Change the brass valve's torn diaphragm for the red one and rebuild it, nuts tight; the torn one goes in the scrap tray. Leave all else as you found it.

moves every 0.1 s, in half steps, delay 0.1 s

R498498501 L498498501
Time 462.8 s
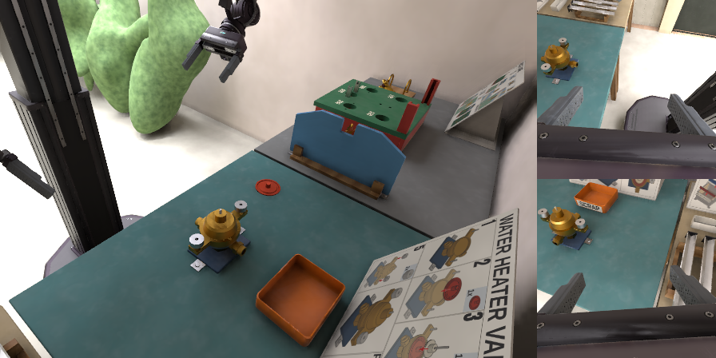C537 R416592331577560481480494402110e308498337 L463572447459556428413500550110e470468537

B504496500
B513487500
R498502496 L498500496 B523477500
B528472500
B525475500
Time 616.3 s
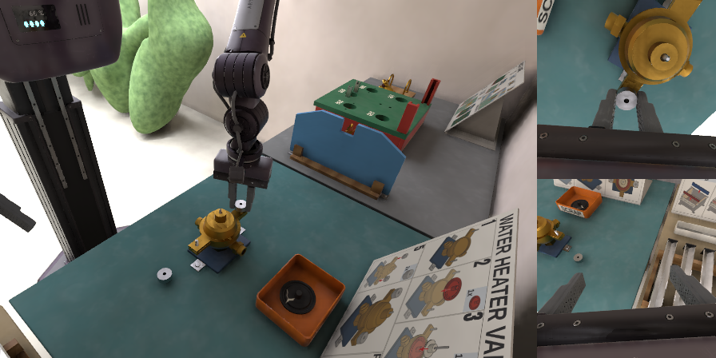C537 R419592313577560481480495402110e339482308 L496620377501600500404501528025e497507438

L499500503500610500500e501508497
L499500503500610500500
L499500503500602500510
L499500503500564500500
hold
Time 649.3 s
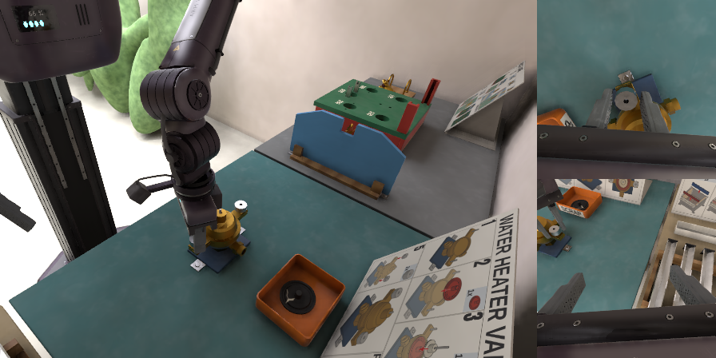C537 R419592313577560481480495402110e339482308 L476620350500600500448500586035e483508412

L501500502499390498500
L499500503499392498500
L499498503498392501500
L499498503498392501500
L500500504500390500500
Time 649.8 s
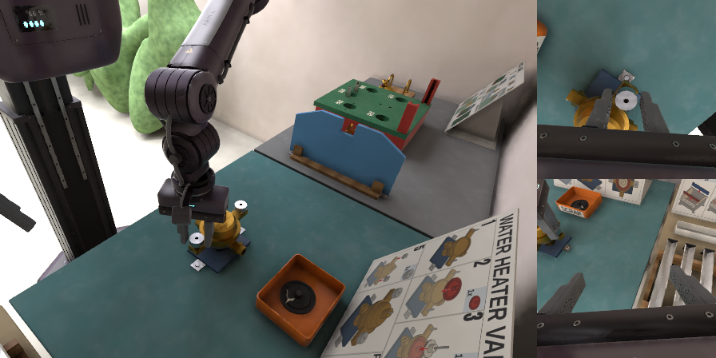C537 R419592313577560481480495402110e339482308 L476619350500600500400500498035e487517416

L499500503500390500500
L499498503500392500500e500514496
L499498503500392500500e497502495
L498498501500390500500e496502493
L501498502500390500500e497504495
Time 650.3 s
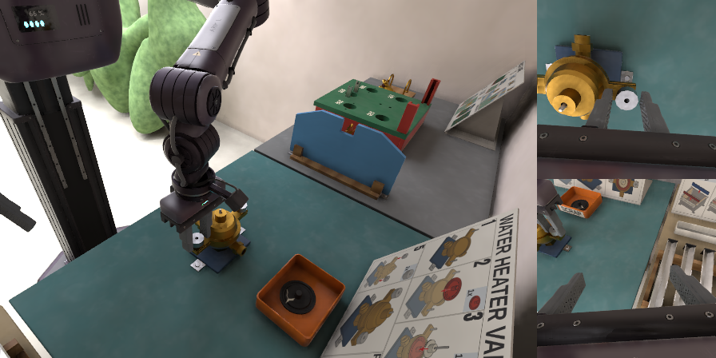C537 R419592313577560481480495402110e339482308 L476620350500600500452500412035e488523418

L499498503500392500500e497500499
L500498504500390500500e498500496
L500498504500392500500e499508498
L499498503500390500500e497500499
L497500504500390500500e497504495
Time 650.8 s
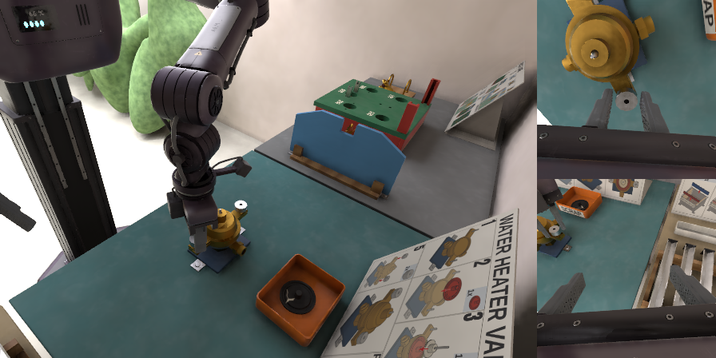C537 R419592313577560481480495402110e339482308 L477619350500600500552500414035e488523418

L498498501500392500500e496502497
L499498503498390501500e500498496
L499498503500392500500e496496497
L500498504500392500500e497498495
L499500503500390500500e496500497
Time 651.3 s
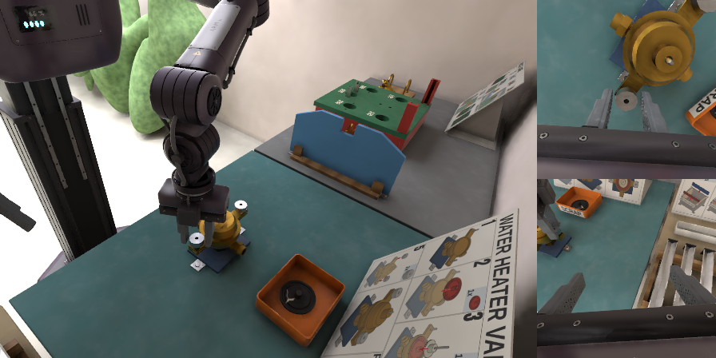C537 R419592313577560481480495402110e339482308 L476619350500600500600500501035e488523418

L499500503500390500500e497506499
L499498503500398500500
L501498502498438501500
L499500503498478501500
L499498503
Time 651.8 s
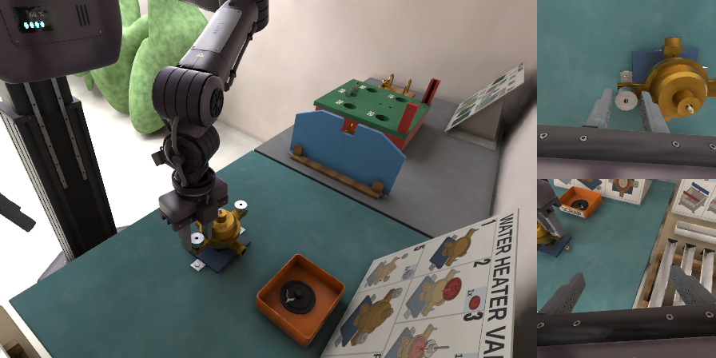C537 R419592313577560481480495402110e339482308 L477620350500600499568500573035e488525418

L500498504500500500465
hold
L499498503
hold
hold
hold
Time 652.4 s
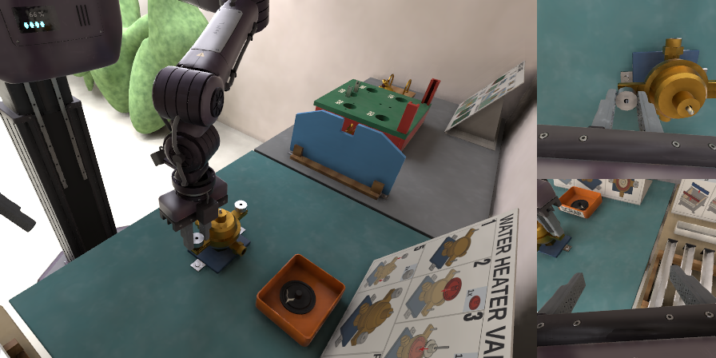C537 R419592313577560481480495402110e339482308 L476619350500600499568500574026e488525419

L500498504500508500500
L500498504500548500500
L500500504500588500500e495474485
L499500503499606498500
L499500503499610498500
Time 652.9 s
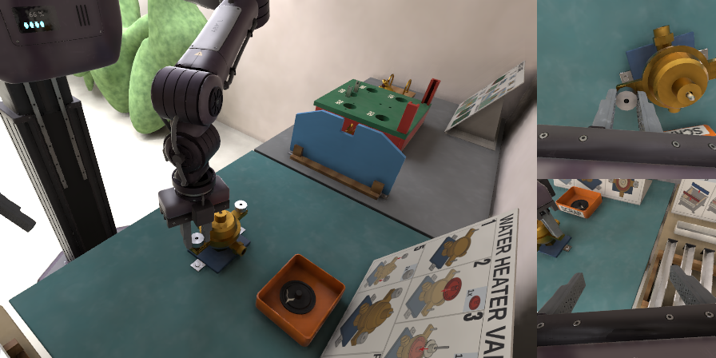C537 R419592313577560481480495402110e339482308 L476619350500600500589501546025e488522418

L499500503500608500500
L499500503500610500500e487470484
L499500503499610498500
L499500503499608498500
L499500503499608498500e484466486
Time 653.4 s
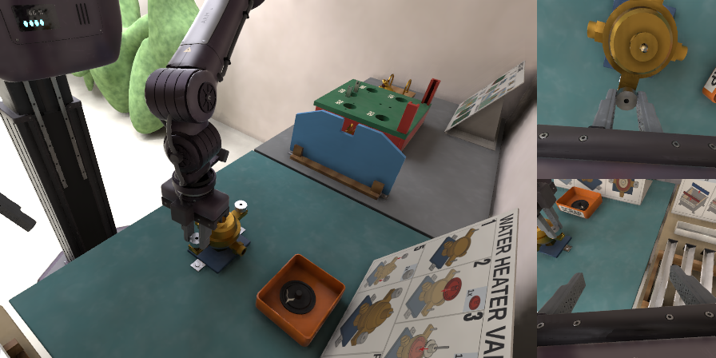C537 R419592313577560481480495402110e339482308 L476620350499600500584500446025e486514415

L499500503499610498500
L500500504499610498500e488482490
L500500504500608500500e495498496
L500500504500610500500e499504498
L500500504500610500500e499502498
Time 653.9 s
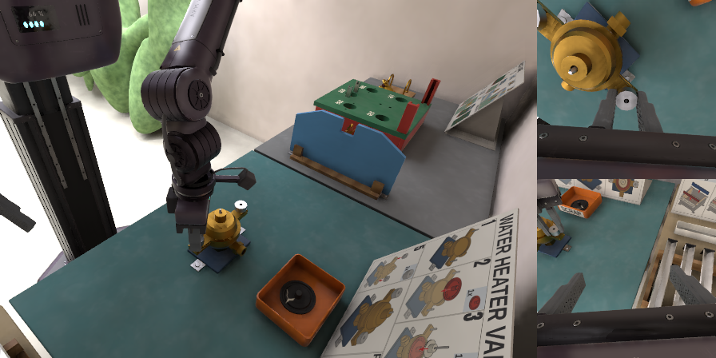C537 R419592313577560481480495402110e339482308 L476620350500600500496500400025e483508412

L499500503500610500500e499502498
L500500504500608500500e499504498
L500500504500608500500e499504498
L500500504500610500500e499504498
L500500504500610500500e498504496
